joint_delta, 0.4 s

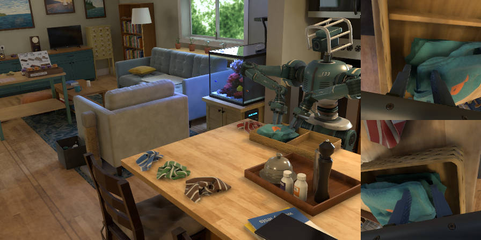R joints 101 36 -114 132 57 -64 13, 388 -71 63, 41 20 -89, -91 0 -42, 36. L joints 104 29 -115 133 57 -62 21, 368 37 64, 39 -23 -89, 91 -1 41, 37. Torso joints 457. Base. Camera 2038 1264 843, -54 -77 -33, -81 59 -5

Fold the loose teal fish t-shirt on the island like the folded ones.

R497498499493498503497492 L496497499492497501502492 B500500500
